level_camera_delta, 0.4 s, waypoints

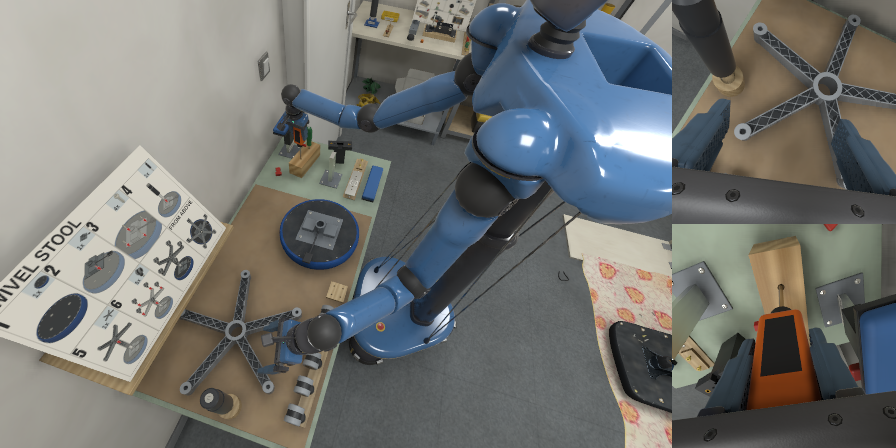R -99 912 1108, 10 98 19, -90 1 43, 46. L -121 869 196, -64 77 0, 1 0 100, 94. Base. Camera 1129, 6 82 57, 100 -7 0

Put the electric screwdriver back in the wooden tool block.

R500540499500500500490 L500500500 B500500500
